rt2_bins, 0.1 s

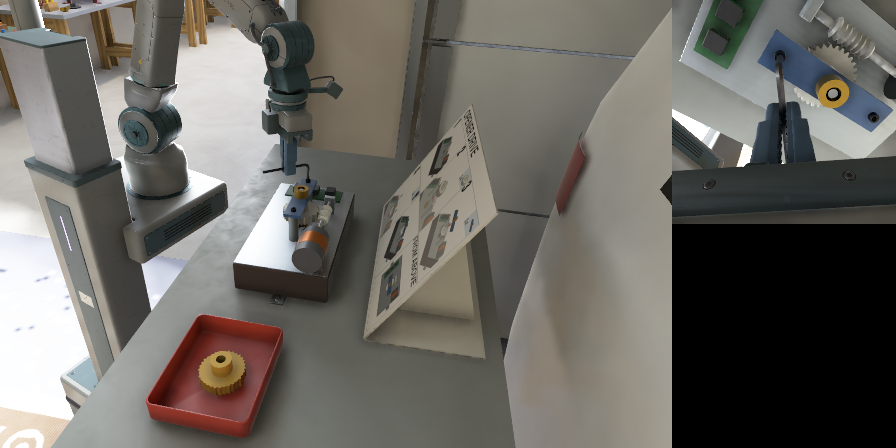R 18 -440 163, 0 0 -100, -54 -84 0, 4. Base. Camera -651 -910 573, 74 40 -55, 50 -86 5

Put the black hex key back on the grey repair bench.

0 128 128 130 128 128 128 254 128 128 128
